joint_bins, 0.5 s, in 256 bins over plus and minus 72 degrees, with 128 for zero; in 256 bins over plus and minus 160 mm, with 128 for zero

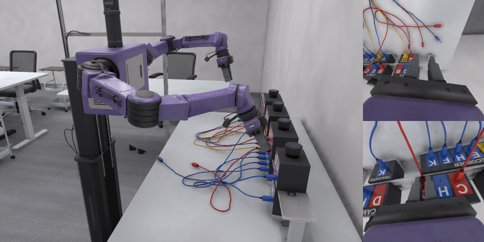R joints 79 39 96 85 -98 -81 74, 663 -186 1007, 50 0 -87, 0 100 0, 13. L joints 129 80 60 109 -57 -94 43, 501 380 1116, 29 -7 -96, 25 97 0, 26. Torso joints 827. Base. Camera 560 -1086 1446, -20 91 -37, 98 21 -1

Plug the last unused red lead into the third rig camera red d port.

129 130 126 131 130 127 130 0 127 127 128 127 128 129 127 72 128 128 128 128
